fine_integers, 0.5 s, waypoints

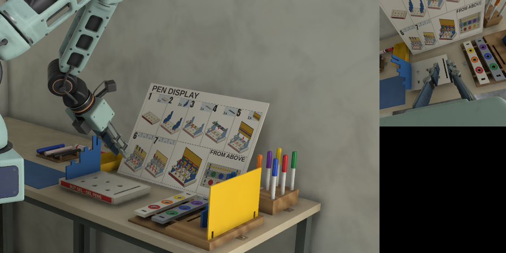R 455 280 130, 64 25 -73, 36 -93 0, 24. Base. Camera -196 -1159 567, 50 84 -23, 86 -50 5
45508,27994,12974,-27555,-5084,-10835,2400,0,0,0

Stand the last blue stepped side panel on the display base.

51858,9550,12813,-27526,-5192,-10810,2400,-6,13,0
